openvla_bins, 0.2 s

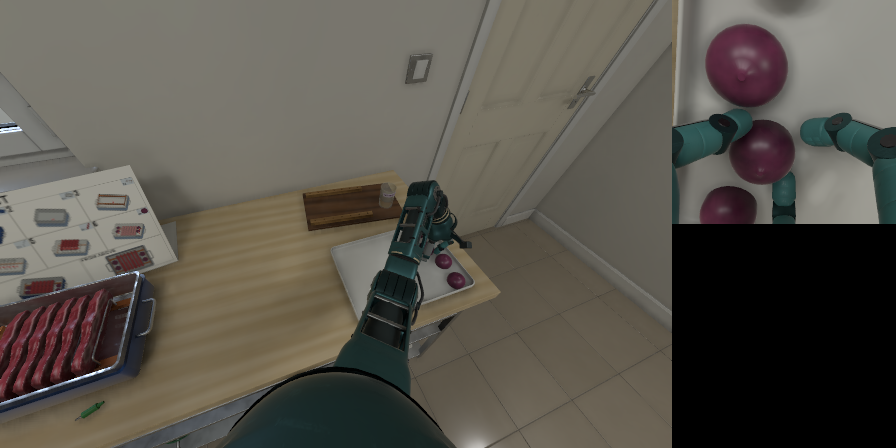R 284 86 766, -1 70 71, -100 5 -7, 45, tips 0 -34 152, 19 11 149, -30 18 152. Base. Head 0 47. Camera 639, 0 -68 -73

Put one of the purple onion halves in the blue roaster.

128 116 115 128 128 128 50 128 128 128 128 128 128 128 128 128 128 128 128 128 128
